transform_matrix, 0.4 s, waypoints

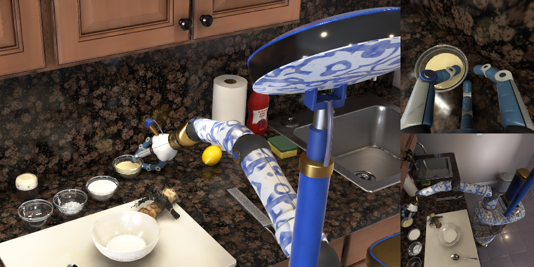R 851 17 36, 65 45 -61, 32 -89 -31, 30, tips 0 -23 146, 20 11 147, -20 12 146. Camera -767 849 1100, 74 -48 -47, -53 -85 3
matrix: 0.684 0.323 0.654 0.851 -0.010 -0.892 0.451 0.017 0.729 -0.315 -0.607 0.036; gripper: 0.030; thumb: 0.000 -0.023 0.146; index: 0.020 0.011 0.147; middle: -0.020 0.012 0.146

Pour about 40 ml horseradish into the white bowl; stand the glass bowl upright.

matrix: 0.684 0.323 0.655 0.850 -0.010 -0.893 0.451 0.017 0.730 -0.314 -0.607 0.036; gripper: 0.021; thumb: 0.000 -0.019 0.146; index: 0.015 0.008 0.147; middle: -0.016 0.010 0.146
